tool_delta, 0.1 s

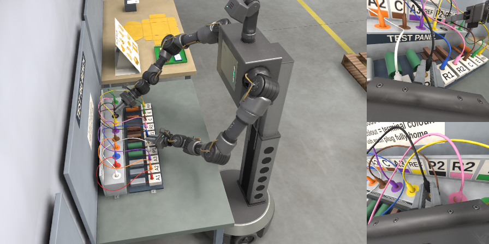R -424 1347 1561, -75 43 -50, -56 0 83, 12. L -221 1410 1386, -86 29 42, 43 0 90, 12. Base. Camera 1494, -1 68 73, 100 2 0

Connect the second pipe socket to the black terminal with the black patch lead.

R499501501499500500488 L499500501499500500488 B500500500
